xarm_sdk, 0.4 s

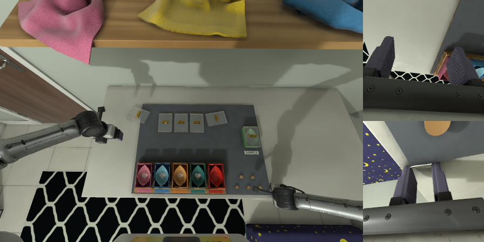R 137 -477 20, 1 -34 -94, 100 -3 2, 26. L 392 335 167, 0 0 -100, -1 -100 0, 81. Base. Head 0 69. Camera 216 0 823, 36 0 -93, 0 -100 0
right.set_servo_cartesian([137.3, -477.2, 20.5, 178.7, 19.8, 88.0])
right.set_gripper_position(232)
left.set_servo_cartesian([392.3, 335.3, 167.0, -179.8, 0.1, -0.5])
left.set_gripper_position(729)
base.move(0.0, 0.0, 0.0)
head.move(0.1, 68.7)

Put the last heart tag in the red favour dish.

right.set_servo_cartesian([140.0, -467.6, 40.2, 179.3, 17.5, 95.3])
right.set_gripper_position(208)
left.set_servo_cartesian([392.3, 335.4, 167.0, -179.9, 0.0, -0.4])
base.move(-0.1, -0.2, 0.0)
head.move(0.2, 68.7)
